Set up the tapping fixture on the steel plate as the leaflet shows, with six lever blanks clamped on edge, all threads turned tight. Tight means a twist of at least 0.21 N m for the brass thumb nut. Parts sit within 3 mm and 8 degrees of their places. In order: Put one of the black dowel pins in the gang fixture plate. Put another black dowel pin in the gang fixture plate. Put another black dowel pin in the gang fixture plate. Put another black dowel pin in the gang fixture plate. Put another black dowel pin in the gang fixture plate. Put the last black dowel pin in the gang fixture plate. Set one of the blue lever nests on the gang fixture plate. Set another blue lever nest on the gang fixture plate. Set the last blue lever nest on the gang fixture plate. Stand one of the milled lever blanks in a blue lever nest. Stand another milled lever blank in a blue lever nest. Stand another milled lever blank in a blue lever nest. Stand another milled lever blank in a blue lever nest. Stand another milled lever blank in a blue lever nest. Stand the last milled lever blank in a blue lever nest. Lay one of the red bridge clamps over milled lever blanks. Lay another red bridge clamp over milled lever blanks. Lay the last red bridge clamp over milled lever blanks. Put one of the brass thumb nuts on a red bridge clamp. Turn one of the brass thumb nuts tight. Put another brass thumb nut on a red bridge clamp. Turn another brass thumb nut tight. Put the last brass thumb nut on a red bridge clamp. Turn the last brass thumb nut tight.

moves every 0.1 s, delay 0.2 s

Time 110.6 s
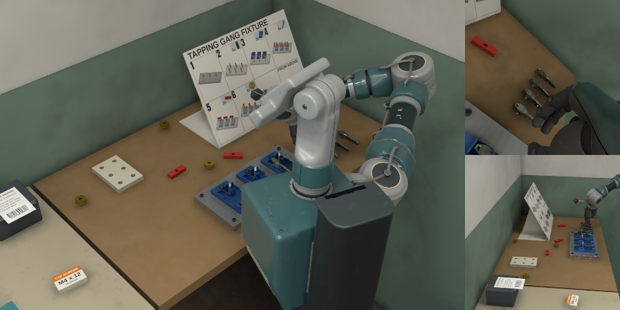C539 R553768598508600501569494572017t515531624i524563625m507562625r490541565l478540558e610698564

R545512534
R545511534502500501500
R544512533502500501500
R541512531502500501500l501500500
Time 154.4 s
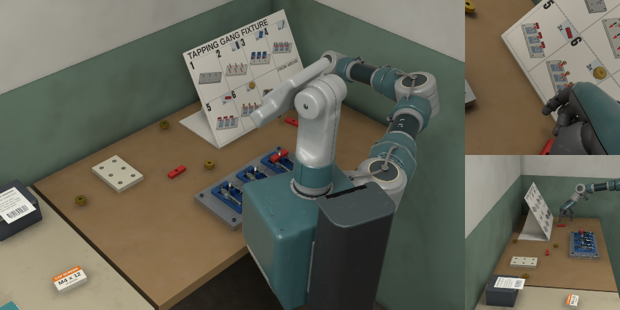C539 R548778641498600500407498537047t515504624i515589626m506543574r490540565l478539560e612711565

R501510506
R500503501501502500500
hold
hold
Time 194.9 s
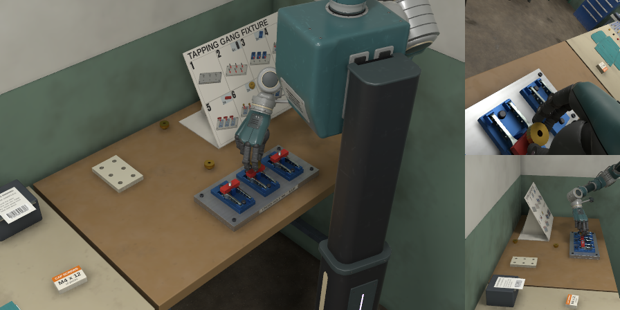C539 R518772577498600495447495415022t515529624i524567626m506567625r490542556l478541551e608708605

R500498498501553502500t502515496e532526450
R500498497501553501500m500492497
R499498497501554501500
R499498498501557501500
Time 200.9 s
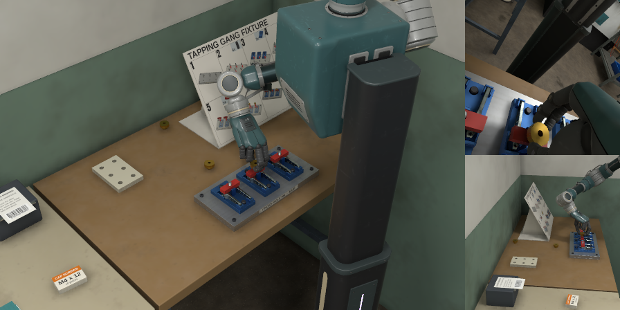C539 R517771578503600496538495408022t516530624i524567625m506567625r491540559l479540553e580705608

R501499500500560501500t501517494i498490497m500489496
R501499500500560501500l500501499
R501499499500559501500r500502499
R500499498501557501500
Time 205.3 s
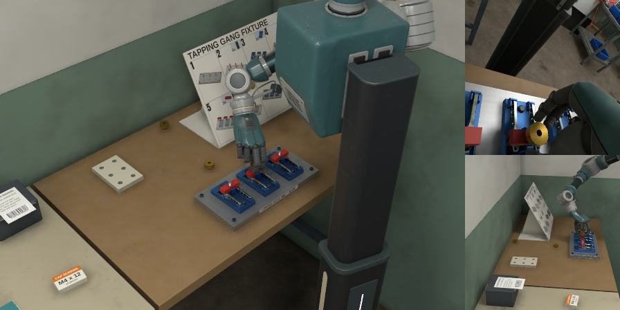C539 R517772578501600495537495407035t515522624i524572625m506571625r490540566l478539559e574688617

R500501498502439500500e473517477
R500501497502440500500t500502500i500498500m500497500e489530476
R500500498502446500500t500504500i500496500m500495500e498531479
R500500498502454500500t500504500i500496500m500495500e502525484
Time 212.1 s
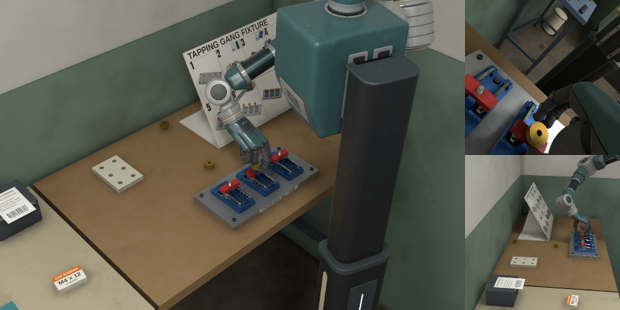C539 R516772577504600497584495446034t515522624i524571625m507571625r490540566l479539559e559687612

R500501498502452500500e502526483
R500501498502470500500t500504500i500495500m500496500
R499500499502487501500t500504500i499500500m500501500e502506496
Rt500502500i499497500m500499500
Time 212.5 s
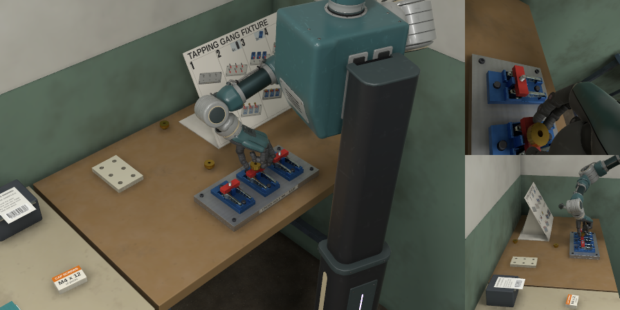C539 R517772577506600500598494520028t515526624i524568626m506569625r490540566l479539559e556698604

Rt501510497i499493498m500495498r500500498l500501498
R499500499500503500500t502516495i499489497m499491497r500500497l501500497
R499500499500516500500t502517495i499489497m499491497l501500497e510514494
R499500500500533500500i498489497m500490497r500500497l501501498e514515495
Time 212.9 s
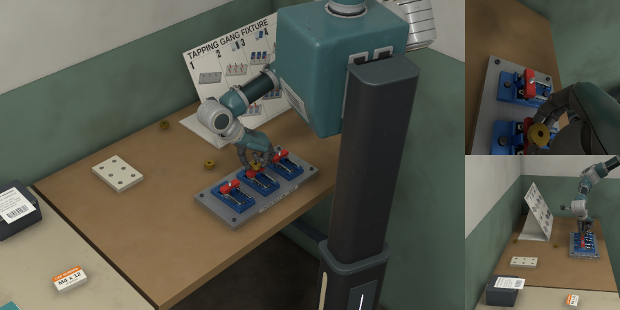C539 R517772577505600502595494531024t515528624i524568626m506568625r490540565l479539559e557700603

R500500500500548501500t502515496m500490497r500500497l500500498e511499507
R500500501500556501500m500491497l500500498e513488517
R499499501500560500500r500500497l500500498
R500499501499561500500t502514495l500501498e538508509
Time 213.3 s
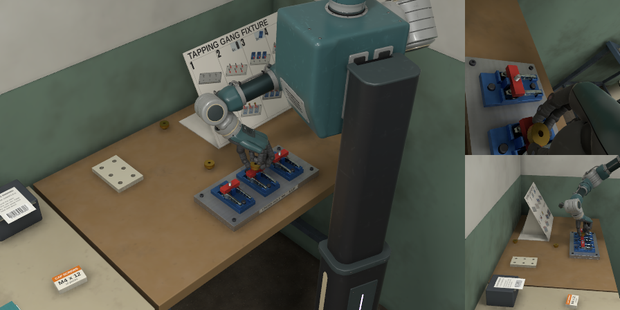C539 R517772577505600500599495491022t515530624i524567625m506567625r490540562l479540555e560702603

R500499501500561501500
R500499500500560501500t501514496r500501498l500501498
R500499500500560501500
R500499501500560501500
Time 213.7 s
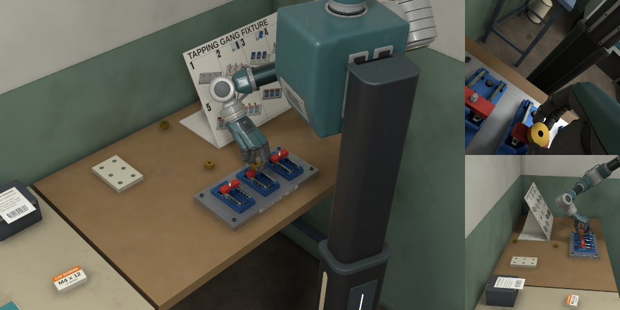C539 R517772578504600496560495420022t515530624i524567626m506567625r490540559l479540553e574704607

R501499500500560501500i498490497m500492497r499501499l500501499
R501499500500560501500
R501499500500561501500
R500498500501560502500r500501499e556512471
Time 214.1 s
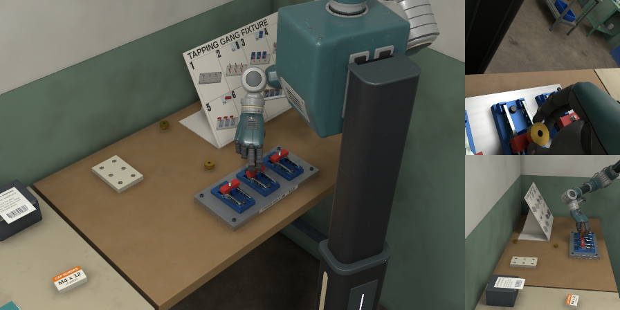C539 R517772577500600495481495402022t515530624i524567626m506567625r490541557l478541551e598709605

R500498499501558502500
R500498499500556502500
R499498498500555501500e526527440
R499498498500554501500
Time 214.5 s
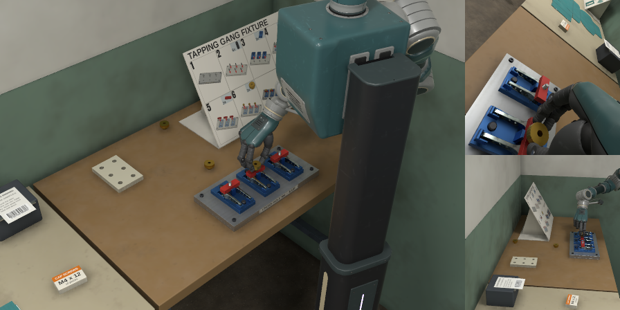C539 R518772577496600498414496449022t516530624i524567626m506567625r490542556l478542551e619715594

R499498498501555501500
R498498499501558501500
R498499499501560500500
R499499499501561499500e458516413
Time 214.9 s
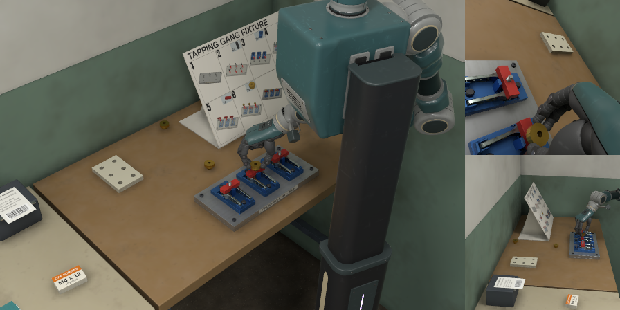C539 R518772577495600500403495522022t515529624i524567625m506566625r490542556l478542551e626727566

R499500499501561499500e452508437
R498500500501560500500e443503448
R498500500501560500500e439501465
R498500500500560500500t507516495i499492498m499494498r500501500e441504498
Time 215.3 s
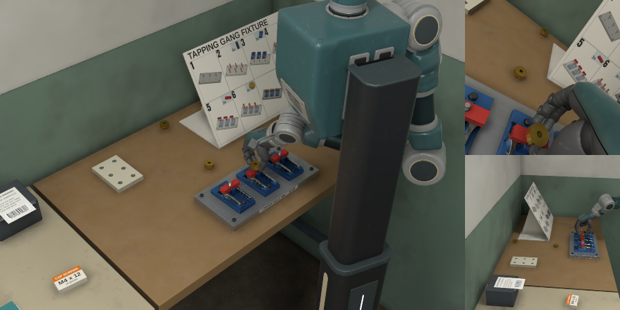C539 R517772576498600504452496588022t512529624i524566625m507566625r490542556l478542551e611734532

R498500501500557500500t505508498i499496499m500497499e447505525
R499500501500552500500t501499500i499500500m500499500r500499500e453503532
R498498501500538500500t503498501i500501500m500501500r500499500e464500525
R497496501500519500500t504497501i500502500m500503500
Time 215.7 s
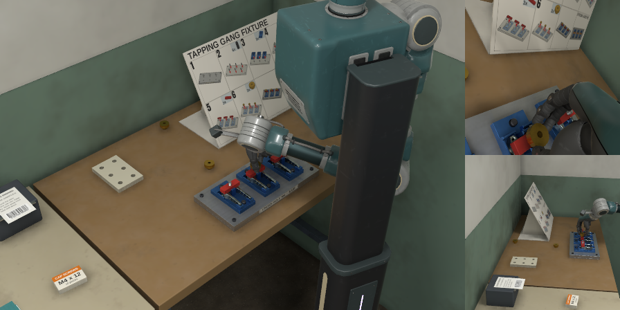C539 R517772576501600505532495595020t508530623i524565625m506565624r490543556l478542551e589735527

R498494500500501499500t503498500i500503500m500503500e498501512
R499492499500489499500t501498500i500503500m500503500
R501492499500480500500t503494500i500505500m500505500r500500503l500499503
R501494499499474500500t503495500r500499504
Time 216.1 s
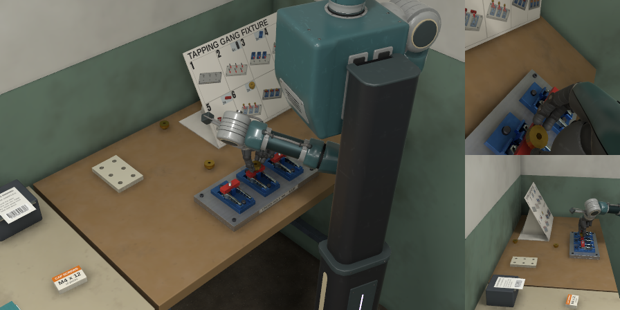C539 R517771577503600505561494579027t510526624i524568625m506568625r490542556l478542551e580735534

R501496499500477500500t504496500i500503500r500497504l501498506
R500498499500488500500r500499505l500499503
Rr500500504l500500503
Rr500501503l500500502
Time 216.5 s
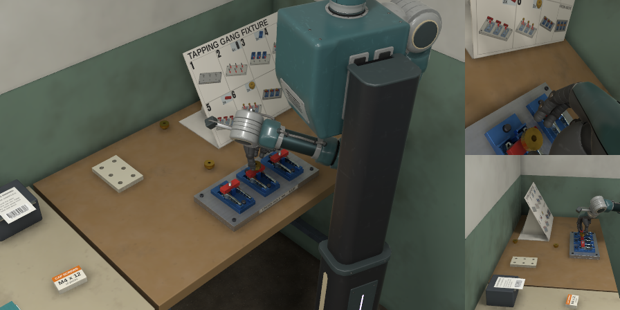C539 R517768577502600505535494594037t513521624i524572625m506573625r490541560l478540554e589737540

R499500499500500500500r500500502
R499502499500491500500t501501500r500500502l501499502
R499505497500475500500t501507500i499497500m500498500r500500501l501499501
R500506497501463500500t500501500i499500500m500500501r500500501l501499501
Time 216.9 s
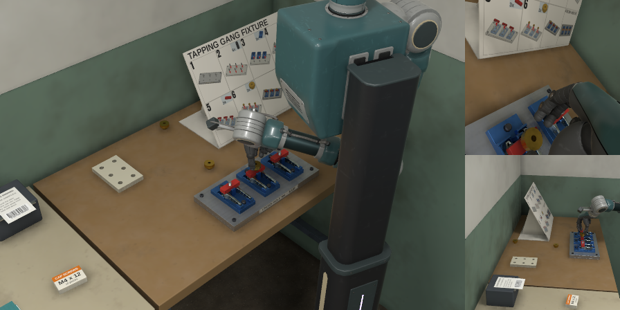C539 R517768576502600505532495595038t514520624i524573625m506573625r490540564l478540558e590737540

R501504498501459500500t500507499i499496500m500497500r500500499l500500499
R501503499500467500500t500500501i500499500m500499500r500500501l500500501e534494530
R500506499500483500500t500502500m500498500
R499507499t501512498i500494499m500493499r500500499l500500499
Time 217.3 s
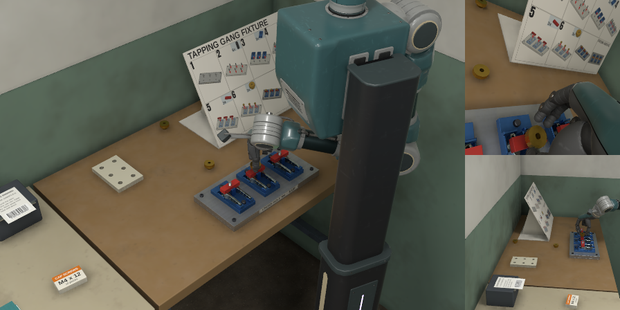C539 R517770576500600506489494599033t515524624i523571625m506572625r490540565l479539559e603736548

R498504498500501500500t500503500i501496500m500496500r499500500l500501500
R499501499t500499500i501496500m500501500l501500500
Rt501507499i500498500m500496499
R500501499500502500500t502522492i498491497m499489496r500500497l500500498
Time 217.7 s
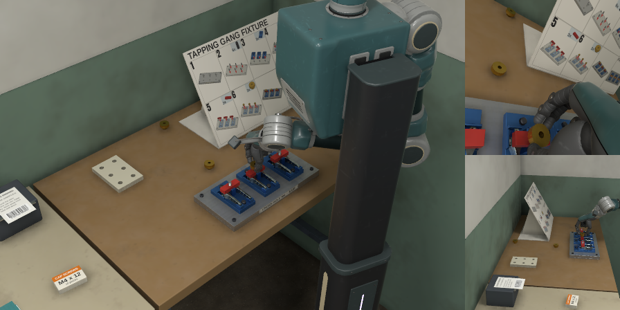C539 R517772576499600506475494597024t515529624i523567625m506569625r490540565l479539559e607735552

R499500499500504500500t503531488i498486495m499484494l500500497
R499500499500505500500t503529488i498486495
R499500499500506500500t504529488i498485495m500483494r500500497l501501498
R500500499500507500500l501501498
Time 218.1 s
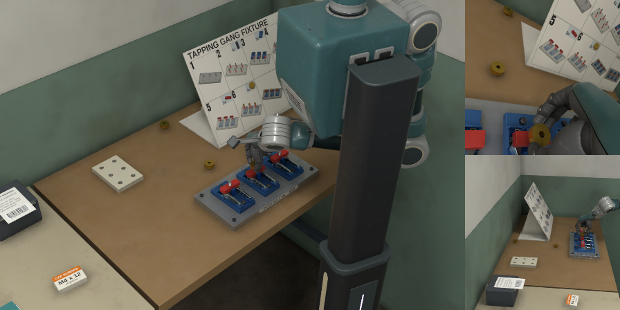C539 R517772576499600505477494597021t515531623i524566625m506568625r490540564l479539558e606735551

R499500499500508500500t505531486i497484495m500482493r500500497l501501498
R499500499500508500500t506534484i497483494m499481492r500501497l500500498
R500500499500508500500m499481492l500500498
R500500500500508500500t507533485r500501497l500500498
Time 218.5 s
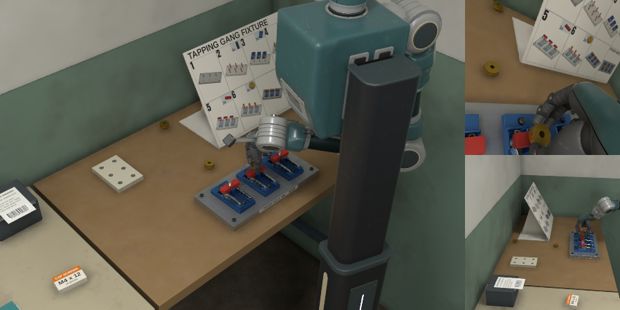C539 R517772576499600505487495599020t513531623i524565625m506568625r490540561l479540555e604736549

R500500500500508500500i497484494l500501498
R500500500500508499500t509531486i497485495r500501498l500501498
R501500500500508499500t509530487i497486496m500482493
R501500499500509500500r500501499l500501499
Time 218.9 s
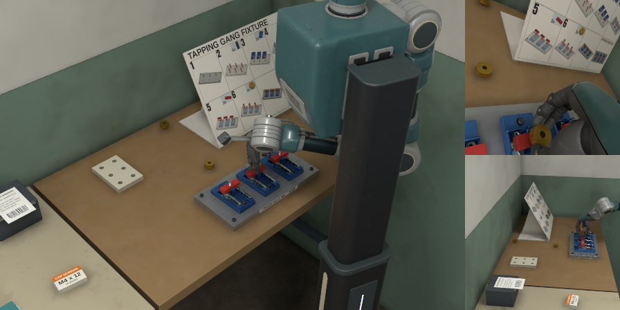C539 R516772576499600505497495600020t511531623i524564624m505568625r490541557l478541552e601736546

R501500499500509500500t510529488i498487496m500483493r500502499
R501500500500509500500t511528488e492500497
R501500499500508500500t511527489i497488495m499483493
R501500499500508500500t511526490i497488496
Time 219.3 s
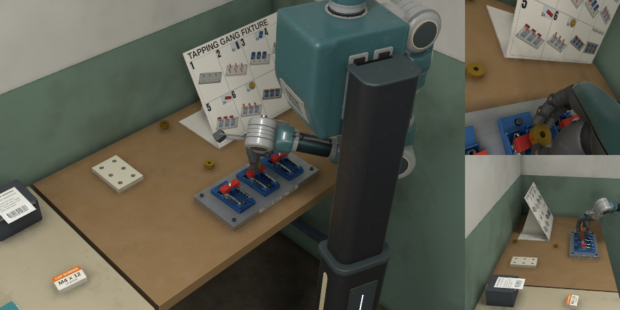C539 R516772576500600505508495600020t511531623i524564625m506569625r490542556l478542551e597737543

R501501499500508500500i497489496
R502501499500509500500t504526489
R502500499500509499500t504527489m499482493
R503501499500507499500
